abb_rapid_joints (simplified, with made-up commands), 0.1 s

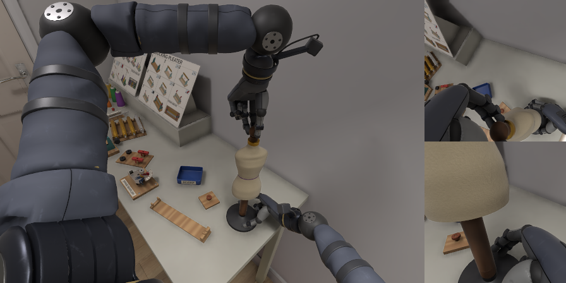R joints 54 -11 -80 41 116 -34 -18, 482 279 824, -49 56 -66, 69 72 9, 66, tips 20 6 125, 24 87 125, 8 87 125, -10 41 64, -21 39 58. L joints 140 52 -125 106 103 -93 104, 477 285 1160, -18 -30 -94, -49 -80 34, 21, tips 14 -27 124, 24 -64 126, 7 -63 125, -10 -40 60, -21 -40 54. Torso joints 713. Base. Head 45 37. Camera 110 61 1439, 57 57 -60, 71 -71 0
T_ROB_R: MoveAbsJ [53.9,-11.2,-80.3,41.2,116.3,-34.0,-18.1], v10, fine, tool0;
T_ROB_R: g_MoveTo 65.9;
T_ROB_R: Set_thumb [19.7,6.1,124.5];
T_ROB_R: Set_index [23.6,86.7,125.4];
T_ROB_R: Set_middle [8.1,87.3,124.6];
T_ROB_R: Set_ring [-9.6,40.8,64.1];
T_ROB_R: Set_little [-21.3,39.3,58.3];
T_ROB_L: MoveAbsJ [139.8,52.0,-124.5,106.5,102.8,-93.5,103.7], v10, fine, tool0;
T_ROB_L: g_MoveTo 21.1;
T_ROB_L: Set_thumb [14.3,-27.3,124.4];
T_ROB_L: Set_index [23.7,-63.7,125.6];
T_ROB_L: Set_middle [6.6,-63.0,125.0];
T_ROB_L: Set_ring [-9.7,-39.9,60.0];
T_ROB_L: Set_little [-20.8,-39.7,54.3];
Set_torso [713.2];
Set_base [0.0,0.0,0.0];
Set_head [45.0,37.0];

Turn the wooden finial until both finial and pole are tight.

T_ROB_R: MoveAbsJ [53.8,-11.6,-80.4,40.3,116.2,-34.3,-18.4], v60, fine, tool0;
T_ROB_R: g_MoveTo 63.8;
T_ROB_R: Set_thumb [15.3,8.0,124.5];
T_ROB_R: Set_index [23.6,86.9,125.4];
T_ROB_R: Set_middle [6.2,85.9,125.1];
T_ROB_R: Set_ring [-9.7,40.9,63.5];
T_ROB_R: Set_little [-20.5,39.3,57.6];
T_ROB_L: MoveAbsJ [138.0,55.4,-121.4,106.5,101.0,-87.6,73.2], v150, fine, tool0;
T_ROB_L: g_MoveTo 6.1;
T_ROB_L: Set_thumb [15.9,-40.7,121.4];
T_ROB_L: Set_index [22.6,-55.8,123.6];
T_ROB_L: Set_middle [6.0,-57.6,123.0];
T_ROB_L: Set_ring [-10.4,-40.0,58.5];
T_ROB_L: Set_little [-20.8,-40.3,52.2];
Set_torso [711.0];
